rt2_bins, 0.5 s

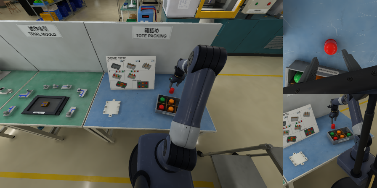R 569 -109 92, -1 1 -100, 35 -94 -1, 60. Base. Camera 15 155 713, 59 2 -81, 3 -100 0

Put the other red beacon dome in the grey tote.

0 130 127 128 128 128 128 116 128 128 128
